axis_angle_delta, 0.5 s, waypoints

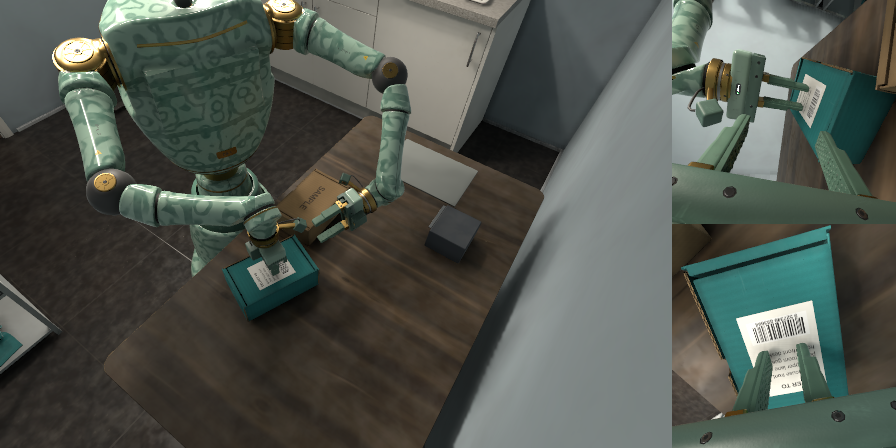R 522 -37 94, 1 4 -100, 100 2 1, 27. L 520 103 150, 4 -98 -20, 0 20 -98, 70. Base. Camera 1039 -198 945, -51 34 -79, 51 86 4

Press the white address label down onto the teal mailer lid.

right position: 0.0 0.2 -1.1; rotation: 0.92 -0.31 -0.22 0.1; gripper: 2.6
left position: -0.1 2.4 3.2; rotation: 0.97 0.05 -0.22 2.1
base: 0.0 0.0 0.0
